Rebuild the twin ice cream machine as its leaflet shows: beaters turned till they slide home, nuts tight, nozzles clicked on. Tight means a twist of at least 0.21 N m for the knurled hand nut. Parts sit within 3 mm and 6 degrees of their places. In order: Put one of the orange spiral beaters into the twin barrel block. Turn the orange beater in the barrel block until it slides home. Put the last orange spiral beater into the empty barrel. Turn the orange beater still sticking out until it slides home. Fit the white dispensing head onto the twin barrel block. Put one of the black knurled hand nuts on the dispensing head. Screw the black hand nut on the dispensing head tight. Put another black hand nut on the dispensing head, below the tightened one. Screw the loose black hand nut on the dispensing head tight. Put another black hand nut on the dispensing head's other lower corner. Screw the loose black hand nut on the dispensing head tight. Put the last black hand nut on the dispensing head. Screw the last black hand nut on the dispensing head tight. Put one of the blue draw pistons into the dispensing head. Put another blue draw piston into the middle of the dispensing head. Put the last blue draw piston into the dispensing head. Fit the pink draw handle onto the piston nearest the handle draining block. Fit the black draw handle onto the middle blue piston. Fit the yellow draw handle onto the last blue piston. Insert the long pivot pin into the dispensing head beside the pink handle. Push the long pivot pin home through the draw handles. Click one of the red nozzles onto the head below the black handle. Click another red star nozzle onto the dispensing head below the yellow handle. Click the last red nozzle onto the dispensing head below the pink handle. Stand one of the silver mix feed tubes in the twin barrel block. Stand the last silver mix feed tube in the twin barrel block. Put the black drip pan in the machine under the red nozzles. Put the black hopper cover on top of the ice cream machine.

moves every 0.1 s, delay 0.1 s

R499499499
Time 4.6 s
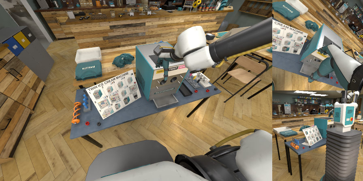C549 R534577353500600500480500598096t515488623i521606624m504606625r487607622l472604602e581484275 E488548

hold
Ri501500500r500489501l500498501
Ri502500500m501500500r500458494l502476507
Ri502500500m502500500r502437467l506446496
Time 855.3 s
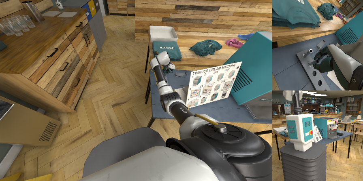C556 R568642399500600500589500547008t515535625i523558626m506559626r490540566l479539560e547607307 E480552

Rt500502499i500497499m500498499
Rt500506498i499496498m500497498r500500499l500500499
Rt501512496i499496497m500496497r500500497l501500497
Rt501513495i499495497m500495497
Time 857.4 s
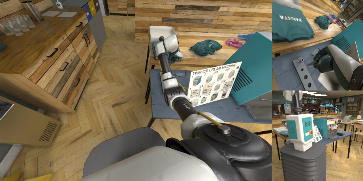C556 R572609401500600504584498554005t516537624i525555625m506558625r490543556l478542551e551597315 E480552

R508433504503492500500
R509432504503492500500
R509433505503493500500
R509432505503493500500
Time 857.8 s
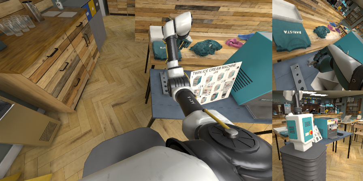C556 R575583403499600508578496563005t516537624i525555625m506558625r490543556l478542551e553583322 E480552

R508433504503493500500
R508435504503493500500
R507446503503494500500
R505459502502495500500
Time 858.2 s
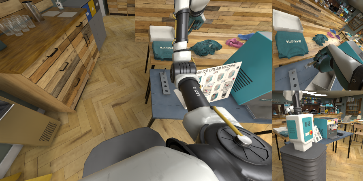C556 R579557406498599511571494570005t516537624i525555625m506558625r490543556l478542551e552566328 E480552

R502477500
hold
R499498498501500500500
hold
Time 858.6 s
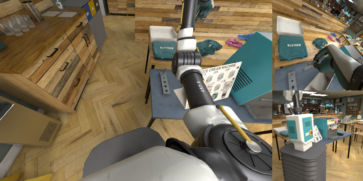C556 R580550407497599512569493572005t516537624i525555625m506558625r490543556l478542551e552561329 E480552

hold
hold
R499495498
R499487498e500488499
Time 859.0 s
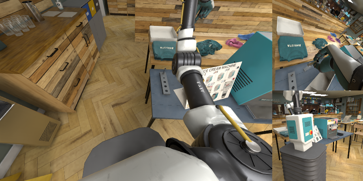C556 R580549407497599513569493572005t516537624i525555625m506558625r490543556l478542551e552561329 E480552

R499478498e500478498
R500470497e500470497
R499472497e500471497
R499475499e500473497
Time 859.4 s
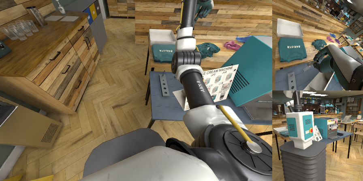C555 R579547409497599513569492572005t516537624i525555625m506558625r490543556l478542551e550559331 E480552

R498479500e500476497
R499486500e502483496
R499495500e502491497
hold
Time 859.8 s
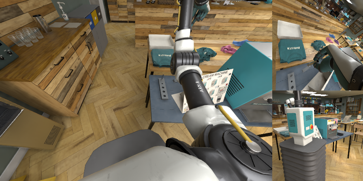C554 R578550411497599513569492572005t516537624i525555625m506558625r490543556l478542551e549560332 E480552

hold
R499497498
hold
hold
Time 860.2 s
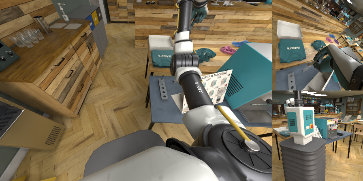C554 R578551411497599513569493572005t516537624i525555625m506558625r490543556l478542551e549560331 E480552

B500498499
B499494497
B498490494
B496485491
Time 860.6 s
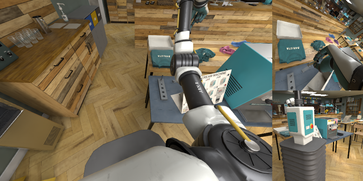C554 R579551411497599513569492572005t516537624i525555625m506558625r490543556l478542551e551560331 E480552

B495480488
B495475486
B494471484
B493468482
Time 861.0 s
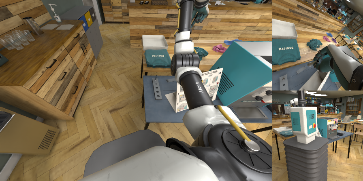C554 R579551411497599513569493572005t516537624i525555625m506558625r490543556l478542551e550560331 E480552

B492464479
B491460477
B490458476
B489456475
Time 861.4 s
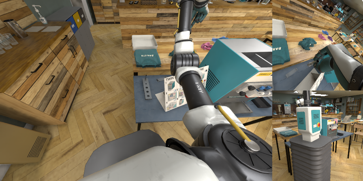C554 R579551411497599513569493572005t516537624i525555625m506558625r490543556l478542551e550560331 E480552

B489453474
B489452473
B489452472
B489451471
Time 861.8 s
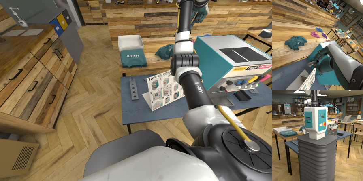C554 R578551411497599513569493572005t516537624i525555625m506558625r490543556l478542551e549560331 E480552

B489451472
Rt503512496i497493497m500494498 B488451473
B489452473
B490455474
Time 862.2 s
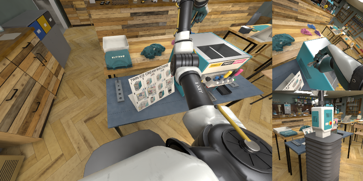C554 R578551411497599513569493572005t517536624i523556625m506557625r490543556l478542551e549560331 E480552

B490456474
B490458476
B491461478
B492465480
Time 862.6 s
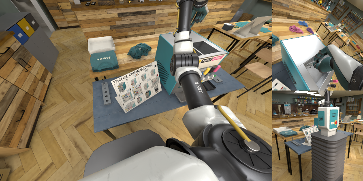C554 R578551411497599513569493572005t517536624i523556625m506557625r490543556l478542551e549560331 E480552

Rt500512496m500495498 B493468481
B493471484
B494476486
B496480489
